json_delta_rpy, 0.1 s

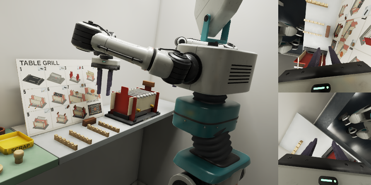R 437 -239 183, 0 0 -100, -71 70 -1, 66. L 458 256 150, 0 0 -100, 81 59 0, 36. Base. Camera -436 818 397, 73 -65 -21, -64 -76 12

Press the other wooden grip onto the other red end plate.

{"left": {"position": {"x": -2.9, "y": 14.8, "z": -13.3}, "rotation": {"roll": -0.1, "pitch": 0.0, "yaw": -4.0}}}
